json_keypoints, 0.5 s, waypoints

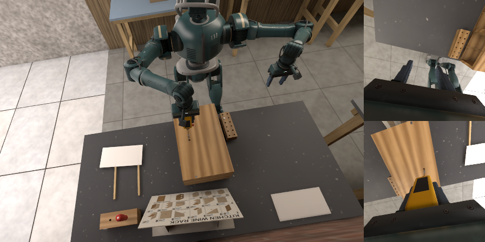R 543 -150 358, 1 0 -100, -1 -100 0, 42. L 378 332 314, 1 -2 -100, 1 -100 2, 58. Base. Camera 955 -166 1105, -49 -1 -87, 13 99 -8
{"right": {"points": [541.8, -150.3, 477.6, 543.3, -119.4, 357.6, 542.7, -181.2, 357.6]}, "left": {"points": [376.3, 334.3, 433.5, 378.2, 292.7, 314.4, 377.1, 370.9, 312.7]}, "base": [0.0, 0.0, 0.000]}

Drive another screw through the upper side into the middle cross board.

{"right": {"points": [544.7, -149.1, 471.4, 546.3, -123.1, 351.4, 545.8, -175.3, 351.4]}, "left": {"points": [375.8, 334.5, 433.7, 377.7, 292.8, 314.5, 376.7, 371.0, 312.9]}}
